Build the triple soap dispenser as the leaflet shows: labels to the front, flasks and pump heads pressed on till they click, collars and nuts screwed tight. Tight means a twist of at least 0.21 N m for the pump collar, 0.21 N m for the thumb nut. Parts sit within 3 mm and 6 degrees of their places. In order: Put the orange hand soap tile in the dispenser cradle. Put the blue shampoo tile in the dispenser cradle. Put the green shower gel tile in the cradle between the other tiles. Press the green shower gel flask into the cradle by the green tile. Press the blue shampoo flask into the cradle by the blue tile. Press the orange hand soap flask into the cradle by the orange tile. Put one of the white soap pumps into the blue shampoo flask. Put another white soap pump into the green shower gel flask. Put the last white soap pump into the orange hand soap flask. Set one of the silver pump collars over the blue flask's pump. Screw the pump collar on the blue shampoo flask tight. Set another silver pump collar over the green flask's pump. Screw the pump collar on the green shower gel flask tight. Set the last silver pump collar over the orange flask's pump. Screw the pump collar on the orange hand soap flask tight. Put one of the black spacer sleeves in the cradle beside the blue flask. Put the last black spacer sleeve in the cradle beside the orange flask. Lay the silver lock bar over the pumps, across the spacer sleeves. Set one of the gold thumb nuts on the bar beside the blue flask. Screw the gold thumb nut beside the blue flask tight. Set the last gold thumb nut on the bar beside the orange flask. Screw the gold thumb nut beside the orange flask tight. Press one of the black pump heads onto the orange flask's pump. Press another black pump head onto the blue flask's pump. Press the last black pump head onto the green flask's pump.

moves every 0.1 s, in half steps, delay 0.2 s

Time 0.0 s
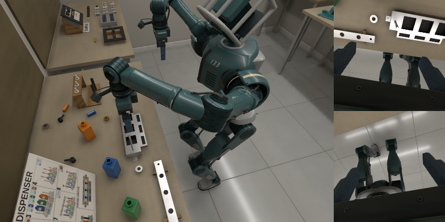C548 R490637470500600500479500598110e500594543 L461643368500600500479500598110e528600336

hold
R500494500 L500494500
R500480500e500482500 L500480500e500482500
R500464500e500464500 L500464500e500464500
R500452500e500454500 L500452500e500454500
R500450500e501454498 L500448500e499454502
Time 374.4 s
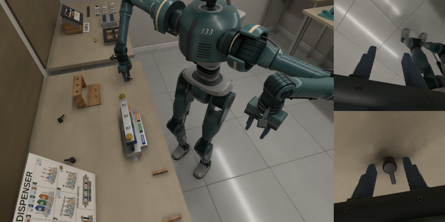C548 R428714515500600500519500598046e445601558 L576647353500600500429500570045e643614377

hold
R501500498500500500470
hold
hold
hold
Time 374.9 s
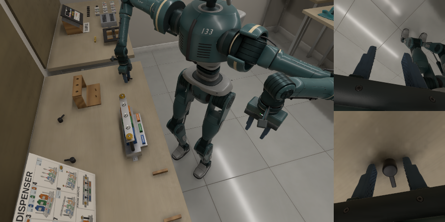C548 R428715515500600500519500598041e444602558 L576647353500600500429500570045e643614377

hold
hold
hold
R499500502500500500492
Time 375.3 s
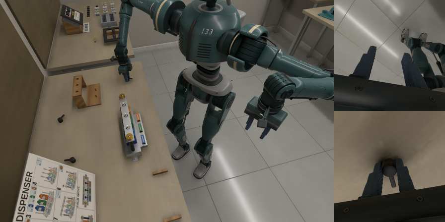C548 R428715515500600500519500598023e444602558 L576647353500600500429500570045e643614377

hold
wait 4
R500480500
R501458498500498500500
R500428491500494500500
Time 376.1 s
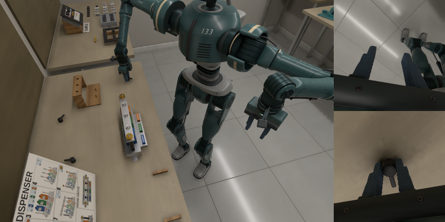C548 R428715515500600500519500598023e445600558 L576647353500600500429500570045e643614377

R501406482500490500500
R502394460500486500500
R504394436498482499500
R505410413499476497500
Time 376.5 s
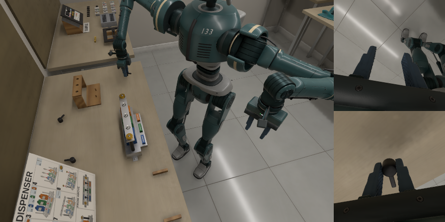C548 R429698512500600500513500599023e451590561 L576647353500600500429500570045e643614377

R508430397501474498500
R509450383500474500500
R509462374500476500500
R509472370500476500500
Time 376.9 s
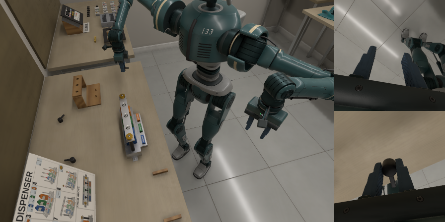C548 R430680493500600501496499600023e445599558 L576647353500600500429500570045e643614377

R509476370500478500500e432620393
R510478372500478500500
R510476372499476502500
R511480371499476502500
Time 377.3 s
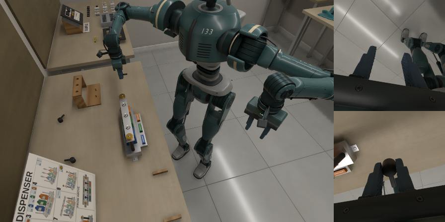C548 R432674466500600500479500598023e431624537 L576647353500600500429500570045e643614377

R511482371500474500500e473528361
R511490378500474500500e482506373
R509498395497478501500e491492394
R507512426497486501500e495488431
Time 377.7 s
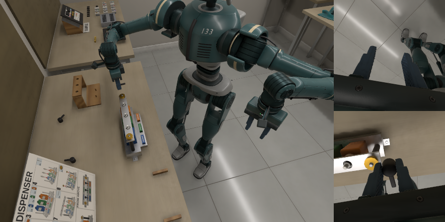C548 R434670438500600501462499592023e425631507 L576647353500600500429500570045e643614377

R503520458e499494465
R501516482498498499500
R500508496
hold
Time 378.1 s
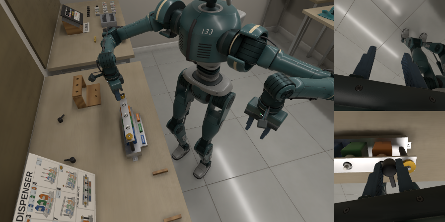C548 R436672424500600500454500589023e425630497 L576647353500600500429500570045e643614377

hold
R515504497501502498500
R529510493499502497500
R529514493499502497500
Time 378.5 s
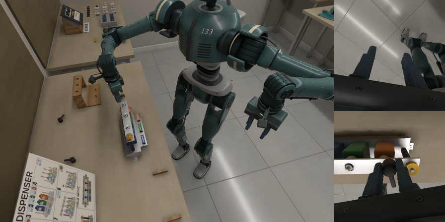C548 R436673424500600500454500589023e425631496 L576647353500600500429500570045e643614377

R522514494500502496500
R514514496
R504516500
R500518500
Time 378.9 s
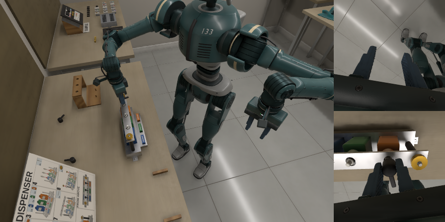C548 R442676423503600500455501589023e426633495 L576647353500600500429500570045e643614377

R500522500
R500526500
R500530500500502500500
R500528500500510500500
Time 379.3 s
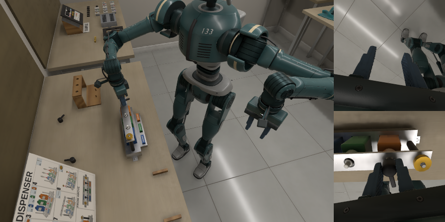C548 R442678423503600500455501589023e426634495 L576647353500600500429500570045e643614377

R500528500501516498500
R502526501501520498500
R502526501501520498500
R501526498501520498500
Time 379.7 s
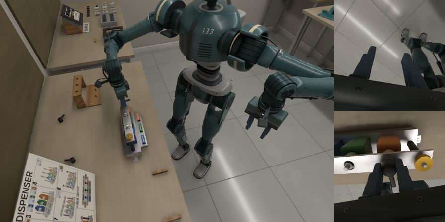C548 R442679423503600499463502593023e427635495 L576647353500600500429500570045e643614377

R501522498501518498500
hold
R500520500501504498500
hold
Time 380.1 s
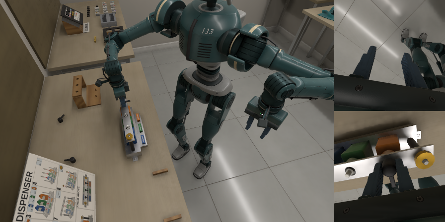C548 R442680423503600499475502597023e427635495 L576647353500600500429500570045e643614377

hold
R500512500
R500504500500502500511
R500502500
hold
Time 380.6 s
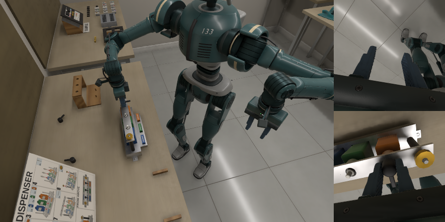C548 R442680423503600499476501597023e427635495 L576647353500600500429500570045e643614377

hold
hold
hold
R500482500
R500460500
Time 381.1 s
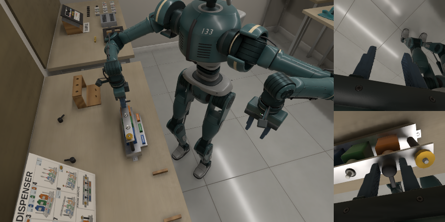C548 R442680423503600499476501597034e427636496 L576647353500600500429500570045e643614377

R498436499e489466491
R500426500501500498512e483444490
R500432500e483438493
R500452500e489450496
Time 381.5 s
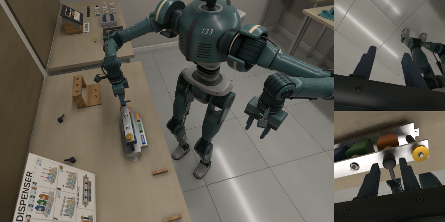C548 R442670423503600499476502597034e425628494 L576647353500600500429500570045e643614377

R500474500
hold
hold
hold
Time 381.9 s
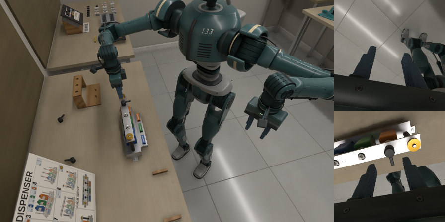C548 R442661423503600499476501597046e423622494 L576647353500600500429500570045e643614377

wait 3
B500500501
B502499508
B504497520
B506495535
B508493549
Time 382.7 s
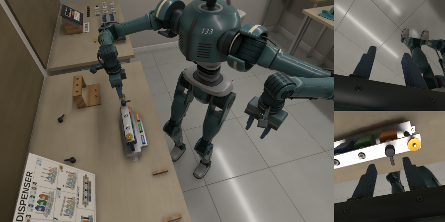C548 R442661421504600499475502597046e422622490 L577647354500600500427500569045e645614380

B510491560
B512490567
B513489572
B513489573
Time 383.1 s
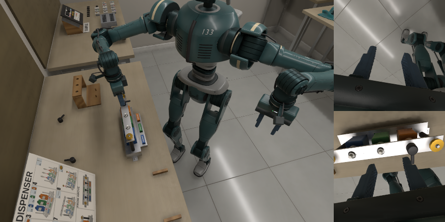C548 R446661405504600500460501592046e415622468 L590647359500600500418500557045e653614397

B512490572
R500500500499500502500 B511491567
B510492559
B508493547
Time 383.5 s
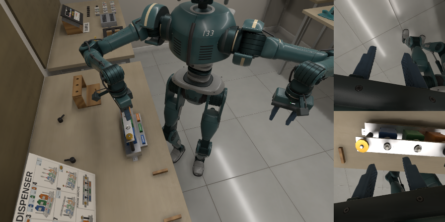C548 R456661383503600501441501581046e412622439 L606647369500600500407500538045e660614420

R499500502 B506495535
B503497520
hold
hold
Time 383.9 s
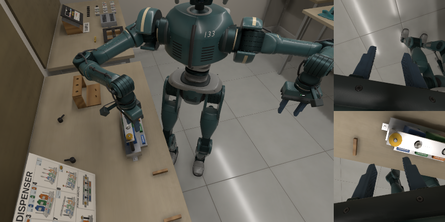C548 R464661371503600501431501573046e413622423 L615647377500600500403500525045e662614432

hold
hold
hold
R485508498500486500500
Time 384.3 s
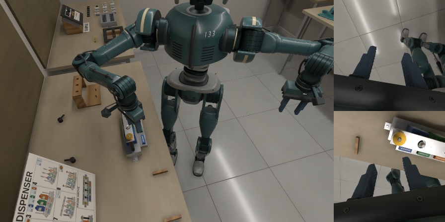C548 R464661371503600501431501572046e413622424 L615647378500600500403500525045e662614432

R467518497500470500500
R443532495501450498500
R423540493499432497500
R408548492499418497500
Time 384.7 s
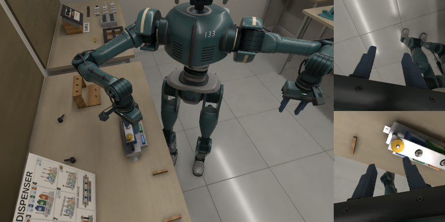C548 R458665371503600501417501556046e410623427 L615647378500600500403500525045e662614432

R401552492498410499500
R399554491498408499500
R399556491498406499500
R400554490498408499500e491500520
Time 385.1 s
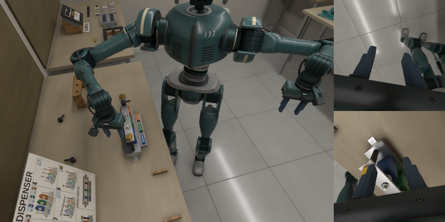C548 R437676369503600502400503496046e406624436 L615647378500600500403500525045e662614432

R399554491498406499500e494498510
R400552490497406501500
R400554490497406501500
R400552490498408499500
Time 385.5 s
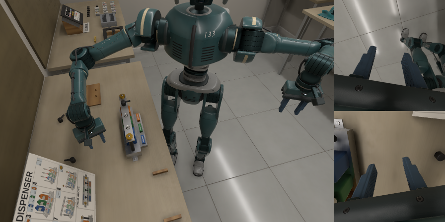C548 R415688367501600502425502433046e404624439 L615647378500600500403500525045e662614432

R403552489498408499500
R409550490496412500500
R418546491496420500500
R436534491497440501500
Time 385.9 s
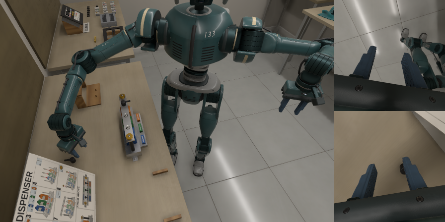C548 R394699365500600501483501402046e407627435 L615647378500600500403500525045e662614432

R458522493497458501500
R482510495498478499500
R495504497
hold
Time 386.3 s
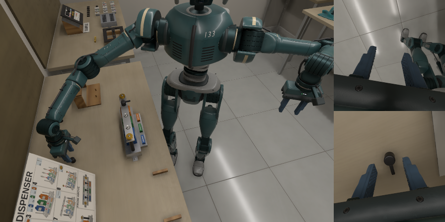C548 R383704364500600500515500401046e410630430 L615647378500600500403500525045e662614432

hold
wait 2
R500512500
R497526501
R497536501
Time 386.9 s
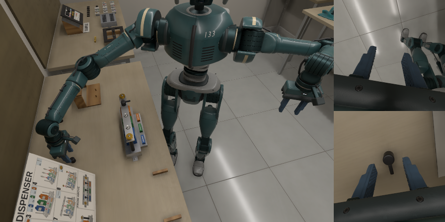C548 R383705363500600500516500401046e411630430 L615647378500600500403500525045e662614432

R497538501
R500536500499500502500
R499530502
R500516500
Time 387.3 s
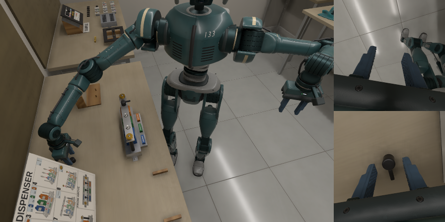C548 R383712364500600500515500401046e414634427 L615647378500600500403500525045e662614432

R500504500
hold
R499500502500500500470
hold
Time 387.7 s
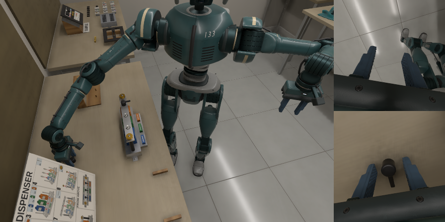C548 R383715364500600500516500401046e415635426 L615647378500600500403500525045e662614432

R500500500
hold
hold
hold
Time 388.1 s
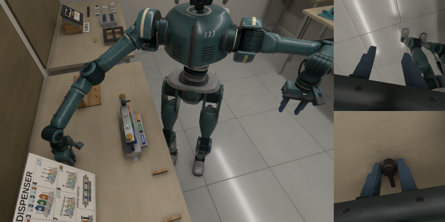C548 R383715364500600500516500401023e415635427 L615647378500600500403500525045e662614432

hold
R500500500500500500492
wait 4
R503480499500506500500
R510458503500516500500e471474523
R530440512500530500500
R552436522500546500500
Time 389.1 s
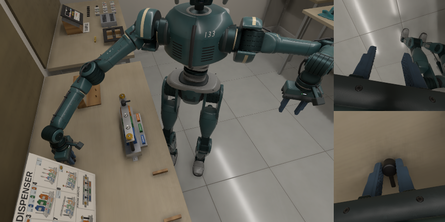C548 R383712364500600500512500401023e412632429 L615647378500600500403500525045e662614432

R560442524502570501500
R556452522501588498500
R559456522501598498500
R566456526500598500500
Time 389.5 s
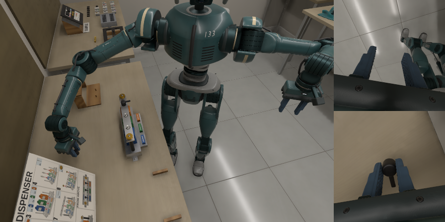C548 R394700368499600500471499404023e404627441 L615647378500600500403500525045e662614432

R574452528502598501500e485480531
R579448531500600500500
R582448530500600500500
R583450533501600498500
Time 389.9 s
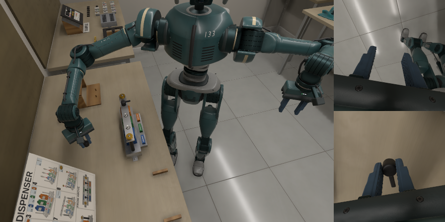C548 R408690374499600500415499447023e401623448 L615647378500600500403500525045e662614432

R579452531501600498500
R574456528500600500500
R569462525500600500500e499492497
R562468524500598500500
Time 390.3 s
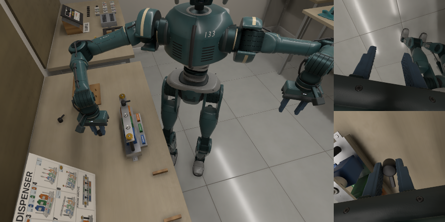C548 R426679380500600500402500518023e400622450 L615647378500600500403500525045e662614432

R557472521501588498500
R555478520501576498500
R547494518500556500500
R536506513500536500500
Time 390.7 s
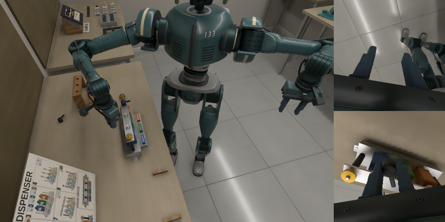C548 R439672386500600500435500576023e400621449 L615647378500600500403500525045e662614432

R521508507500518500500
R508504502
hold
hold
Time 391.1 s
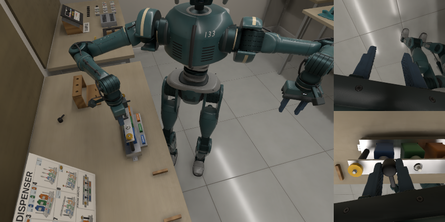C548 R445673388500600500454500589023e401623448 L615647378500600500403500525045e662614432

R514504496
R527506492498500499500
R530510492498498499500
R524512495498498499500
